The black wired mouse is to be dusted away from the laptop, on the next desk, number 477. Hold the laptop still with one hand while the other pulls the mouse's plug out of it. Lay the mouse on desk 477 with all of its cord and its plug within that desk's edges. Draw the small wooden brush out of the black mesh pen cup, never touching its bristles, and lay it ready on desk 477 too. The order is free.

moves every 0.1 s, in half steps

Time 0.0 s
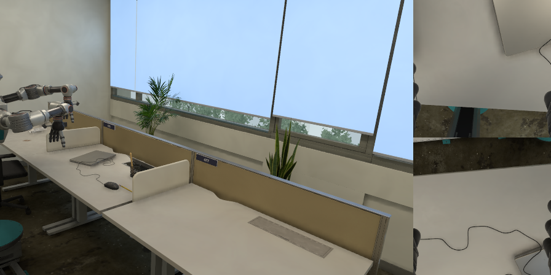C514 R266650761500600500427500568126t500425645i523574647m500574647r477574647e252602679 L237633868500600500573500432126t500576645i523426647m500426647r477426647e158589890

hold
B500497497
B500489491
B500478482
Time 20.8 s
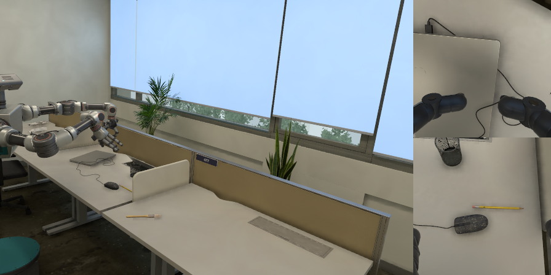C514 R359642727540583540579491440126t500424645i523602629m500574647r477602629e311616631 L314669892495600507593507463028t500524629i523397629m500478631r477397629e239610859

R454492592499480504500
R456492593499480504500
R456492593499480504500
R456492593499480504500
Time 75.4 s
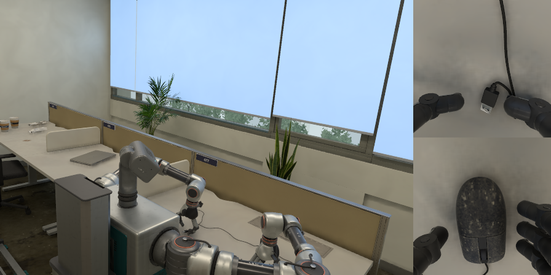C514 R573704528500600500404500471075t500453645i523546647m500546647r477546647e584649446 L489709616486598512574519435041t500532630i523398629m500473631r477402633e422632638

R499434502497500497500r500509500 L498438499504498495500t500504500m500494500r500496496
R501422504494502494500t500494500 L496428499507498490500t500498500
R503412505490504493500 L495420496510498480500t500496500
R502404507487506489500 L494412494515498471500t500497500r500496496
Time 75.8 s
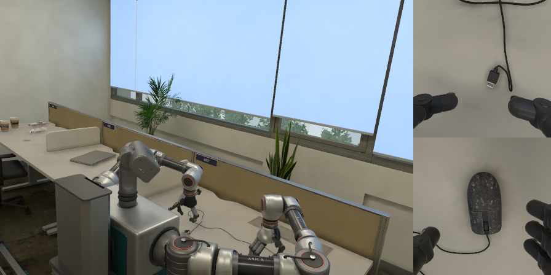C514 R574685529505600495404503472089t500446645i523553647m500553646r477552647e585643450 L488692616498598519577514437046t500533629i523397629m500470631r477402633e416623638

R502400507483508488500e501436551 L492408493518496468500e445442493
R504398508481508488500e493412548 L492408493521496467500e447442489
R504398508481506486500e484402543 L492406493522496465500r500494494e447448488
R504402508483506486500e477400539 L492406493522496465500e450452486
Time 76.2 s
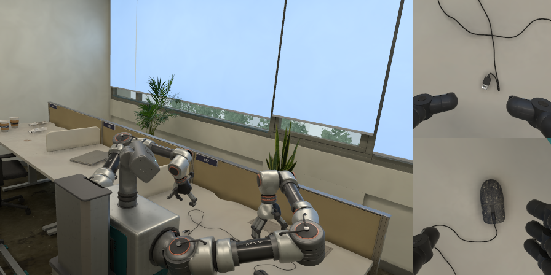C514 R575662530514597481403510477090t500446645i523553647m500553646r477552647e583625460 L487671615522591536581503441045t500532629i523397629m500470631r477402633e404611636

R504406508485506489500e470400535 L492408493523496467500r500496496e455456484
R503422505486506491500e466410527 L494412494523496467500r500496496e460460481
R503444503490504493500e469432518 L494418494522496469500e464462480
R503466503494502494500e480458510 L495430494518498476500r500496496
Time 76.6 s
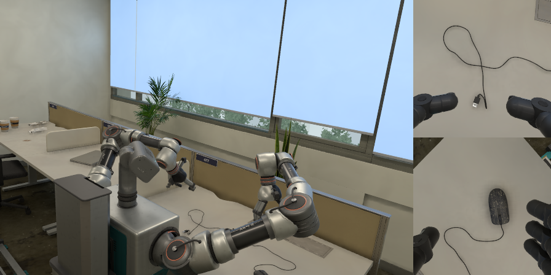C514 R575647531519594472403514480090t500445645i523553647m500553646r477552647e576606466 L485652613541575551582493443045t500532629i523397629m500470631r477402633e395601632

Re492482506 L497450495514498483500
R502500501 L499472497507498490500
hold
Lr500496496
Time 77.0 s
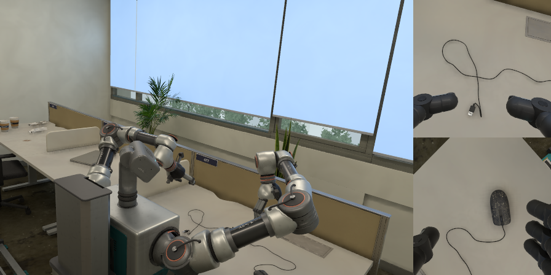C514 R576646531520594471403514480090t500445645i523553647m500553646r477552647e575604466 L485646613545570555582491444045t500532629i523397629m500470631r477402633e392598630

hold
hold
hold
Lr500496496
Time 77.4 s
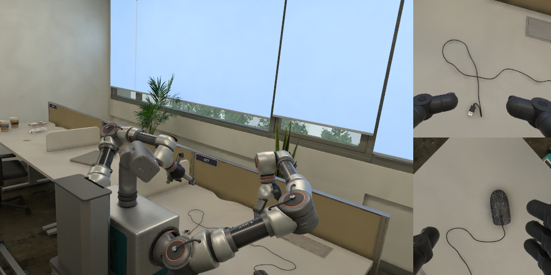C514 R576646531520594471403514480090t500445645i523553647m500553646r477552647e575604466 L485646613545570555582491444045t500532629i523397629m500470631r477402633e392598630

hold
hold
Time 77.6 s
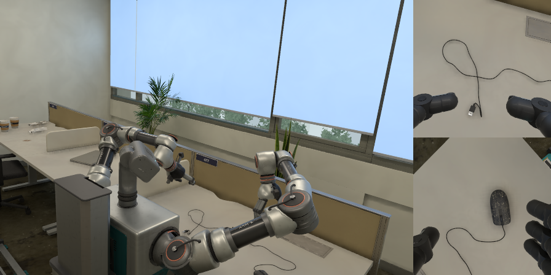C514 R576646531520594471403514479090t500445645i523553647m500553646r477552647e575604466 L485646613545570555582491444045t500532629i523397629m500470631r477402633e392598630

hold
Lr500496496
hold
hold
hold
hold
Lr500496496
hold
hold
hold
Lr500496497
hold
hold
Lr500496496
hold
Lr500496497
Lr500498498
Lr500497497
done
